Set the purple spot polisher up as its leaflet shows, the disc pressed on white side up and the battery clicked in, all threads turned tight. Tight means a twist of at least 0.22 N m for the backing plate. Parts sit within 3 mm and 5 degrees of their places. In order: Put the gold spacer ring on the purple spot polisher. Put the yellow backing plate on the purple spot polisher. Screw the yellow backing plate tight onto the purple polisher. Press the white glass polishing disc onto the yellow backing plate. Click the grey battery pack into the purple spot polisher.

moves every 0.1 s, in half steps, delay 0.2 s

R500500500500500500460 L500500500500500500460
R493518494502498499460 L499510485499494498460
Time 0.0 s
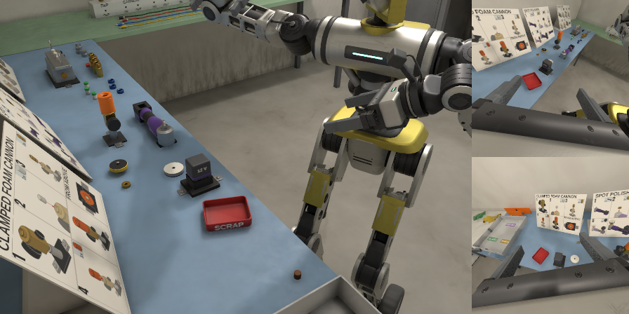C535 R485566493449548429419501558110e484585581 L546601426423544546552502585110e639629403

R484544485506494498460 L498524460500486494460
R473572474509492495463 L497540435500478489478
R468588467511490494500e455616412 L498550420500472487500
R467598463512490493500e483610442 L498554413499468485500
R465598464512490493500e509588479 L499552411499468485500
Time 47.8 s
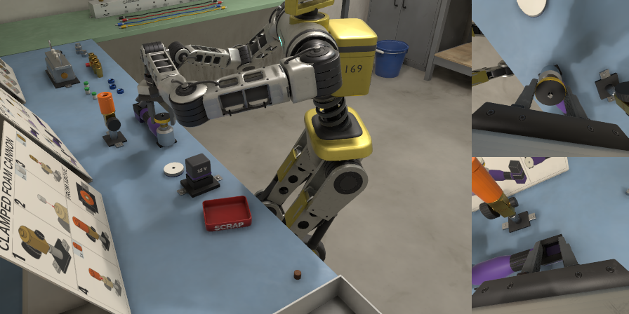C535 R413660565434569470459500591033e506644620 L441656523499600500404499529050e471609458

L498500501500612500500
L498500501498612501500
L498500501498614501500
L498500501498614501500
L498500501498612501500
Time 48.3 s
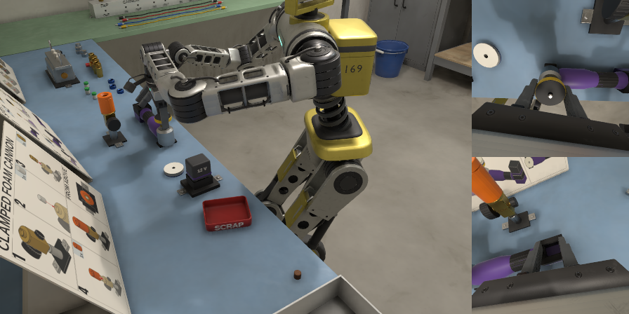C535 R413660565434569470459500591033e506644620 L441656523500600501476499597050e471606458

L498500501498612501500
L498500501498614501500
L498500501498614501500
L498500501498614501500
L498500501499612503500
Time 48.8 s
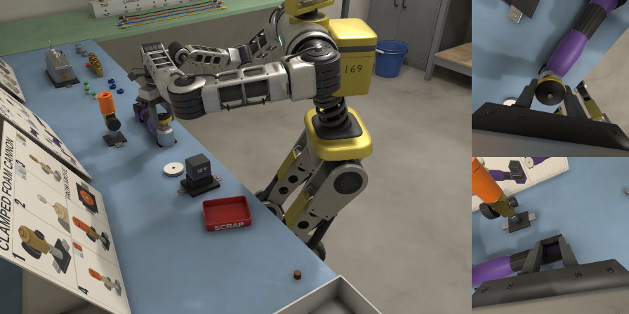C535 R413660565434569470459500591033e506644620 L441657523500600501571499570050e471604457

L498500501499612503500
L498500501499614503500
L498500501499614503500
L498500501501614502500
L498500501501610502500
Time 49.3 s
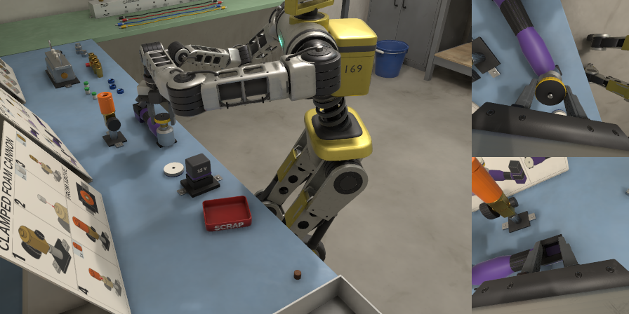C535 R413660565434569470459500591033e506644620 L441657523501600500597499474050e470602458

L498500501501592502500
L498500501501572502500
L498500501501564502500
L498500501501564502500
L498500501503566501500
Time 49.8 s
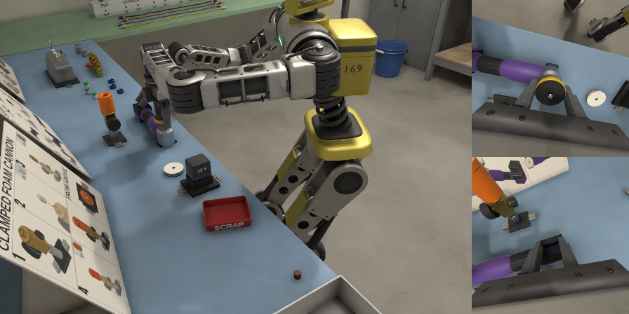C535 R413660565434569470459500591033e506644620 L441657523500600500547499412050e470601458

L498500501503564501500
L498500501503544501500
hold
hold
hold
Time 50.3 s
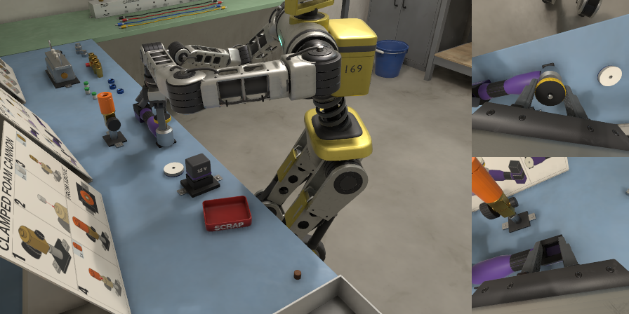C535 R413660565434569470459500591033e506644620 L440657523499600500506500400051e470600457

hold
L499502503500508500526
hold
hold
hold
L497500499499478498500
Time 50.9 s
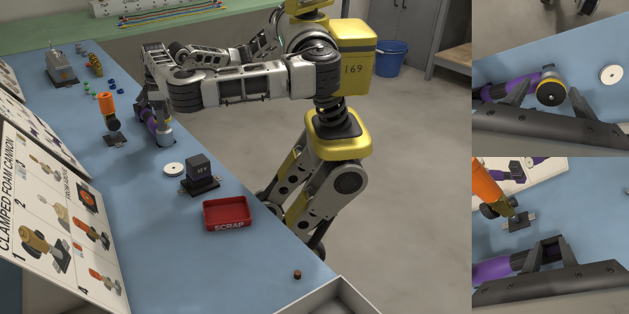C535 R413660565434569470459500591033e506644620 L441657523499600500503500400076e470600458

L498500501499436498500
L500502500500406500500
L500502500500394500500
L498502501502394499500
L498502501502394499500
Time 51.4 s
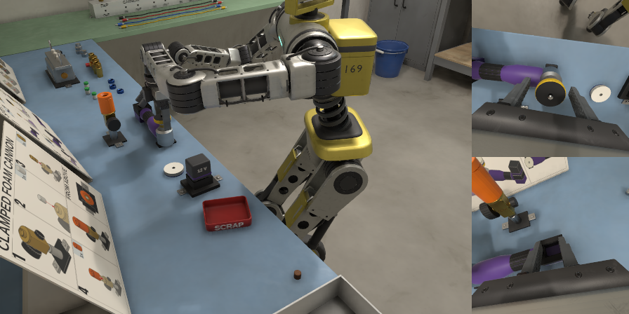C535 R413660565434569470459500591033e506644620 L441657523500600500550500413076e470601458

L499486498500416500500
L500458500500458500500
L501436497503486501500
L504426488506492500500
L509434478513486500500
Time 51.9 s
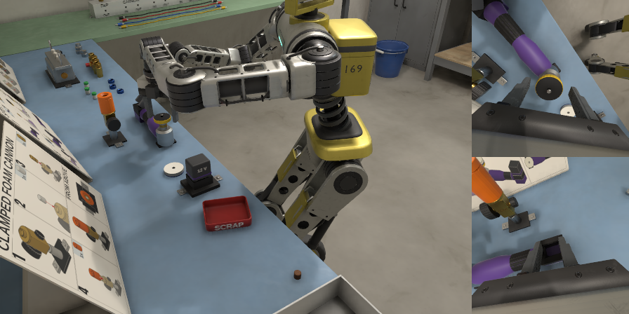C535 R413660565434569470459500591033e506644620 L441651523499600501593501464076e470600457

L514456469518478502500
L515472465522472502500
L516478464524470502500
R503504501 L516478464524472502500
R503476501 L515478465522472502500
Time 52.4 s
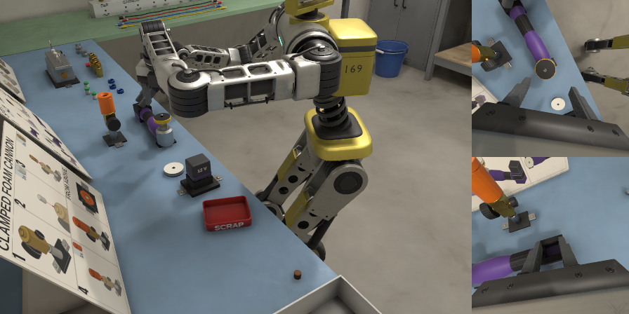C535 R413660565434569470459500591033e506644620 L444637516496599516598507482076e473595444

R500442489500498496500 L515476465522472502500
R503414473499492498500 L516474464524472502500
R509410454500486500500 L516476464524472502500
R511412438502480499500 L514478463522472502500
R513418427502476499540 L514476463522472502500
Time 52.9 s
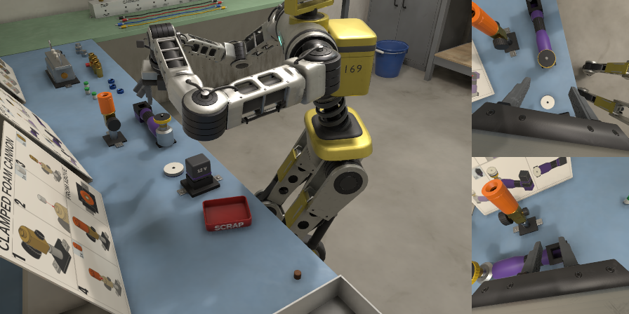C535 R414647561437571468455501589033e501640619 L448631506487593534599510510076e482598425

R515422420500472500540 L516476462522472502500
R519436412500470500540 L516474462524472502500
R526452403500466500517 L516474462524472502500
R534472396499464498500e462490444 L515474460522472502500
R540490395499464498500 L515474460522472502500
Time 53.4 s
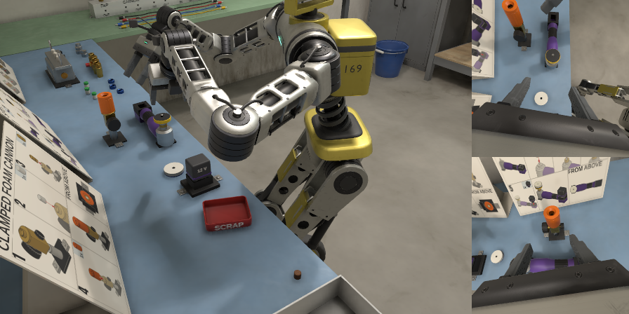C535 R418627540446571454435500576080e487632610 L452624496474584548592507538076e496599409

R545498396500462500500 L515478465520476503500
R550498398500462500500 L510482471516480503500
R554508403500462500500 L506488481511488500500
R557524406500464500500 L502494493504494500500
R553546418502468499500
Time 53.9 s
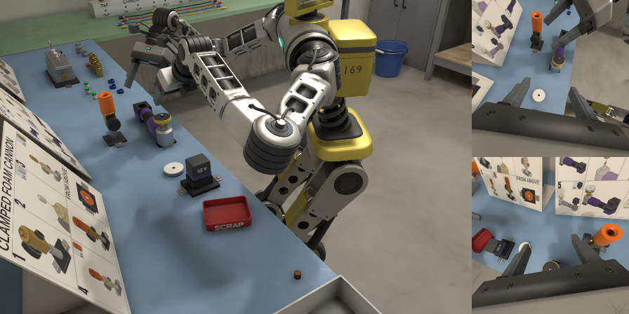C535 R430625513466572439413500549080e479629596 L456618487460574555582501558076e512599399

R548570435502472499500e516538468
R541588450500478500500 L500502500
R537596456500480500500
R536596459500482500500
R536596459500482500500
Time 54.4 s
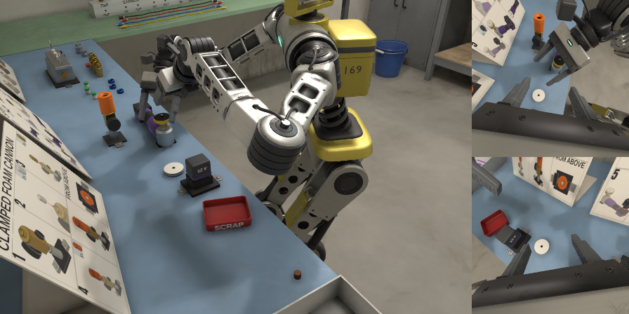C535 R442641494483572433403500525080e481636586 L456618487459573555581500559076e514599398

R532586465500484500500
R526566473500488500500
R517542483500492500500
R508520493
hold
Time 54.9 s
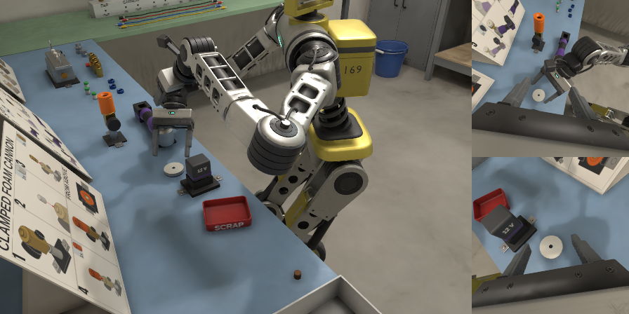C535 R451663485492573432401500511080e487645583 L456618487459573555581500559076e514599398

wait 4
L502500499
hold
hold
hold
R499522496
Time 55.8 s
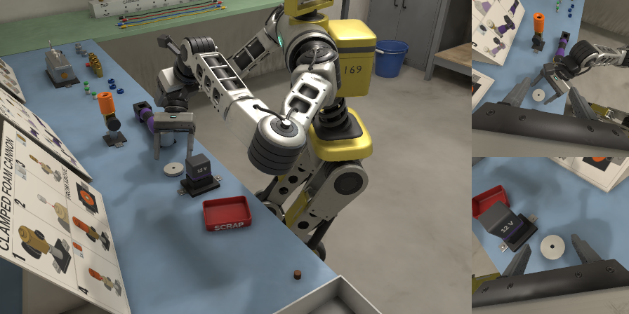C535 R451664484493573432401500510080e488646583 L456618487459573555581500559076e514599398

R500542494500498500500
R501546491
R499532492
R499518496
R499506498
